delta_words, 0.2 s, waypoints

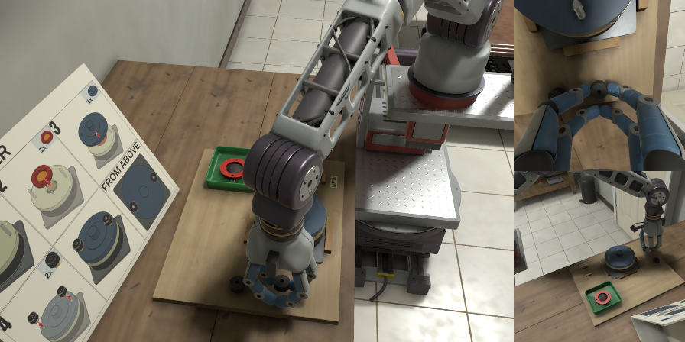R 32 676 467, 1 100 0, 96 -1 -29, 19, tips 18 -18 146, 18 17 146, -18 7 143, -18 -6 143. Base. Camera 720, 0 67 74, 100 0 0

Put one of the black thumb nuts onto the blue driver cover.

R up 38 away 1 tipaway 0 close 14t500512496i500483494m500496498r500504498 B500500500
